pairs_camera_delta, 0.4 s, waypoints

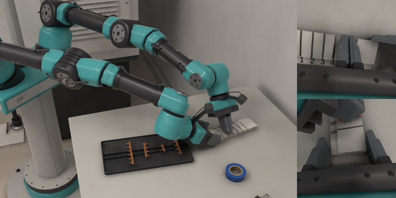R 213 118 1167, 78 19 59, 42 52 -74, 64. L 273 100 1169, 25 97 5, -91 25 -34, 1. Camera 798, 0 -82 -58

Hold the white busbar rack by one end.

R: position x=+0 y=+0 z=+0 rotation rx=+0.0 ry=+0.1 rz=+0.0 grip=-12 | L: position x=+0 y=+1 z=+1 rotation rx=+0.0 ry=+0.0 rz=+0.0 grip=+12
